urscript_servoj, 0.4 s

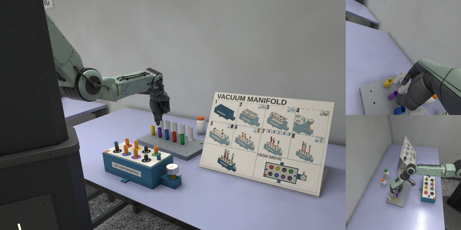R joints 57 27 61 20 -52 -31, 511 -529 110, 5 -4 -100, 84 -54 6, 17, tips 19 31 148, 20 82 151, 8 52 89, -13 48 80. Torso joints 806. Base. Camera -722 -107 545, 88 -35 -31, -39 -92 -6
servoj([0.9962, 0.4770, 1.0685, 0.3463, -0.9100, -0.5481])
rq_move(216)
set_thumb([0.019, 0.031, 0.148])
set_index([0.020, 0.082, 0.151])
set_middle([0.008, 0.052, 0.089])
set_ring([-0.013, 0.048, 0.080])
set_torso([0.806])
set_base([0.000, 0.000, 0.0000])

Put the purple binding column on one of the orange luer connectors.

servoj([0.9968, 0.4873, 0.9937, 0.3657, -0.8481, -0.5779])
rq_move(215)
set_thumb([0.019, 0.031, 0.149])
set_middle([0.008, 0.053, 0.089])
set_ring([-0.014, 0.048, 0.080])
set_base([0.000, 0.000, -0.0001])
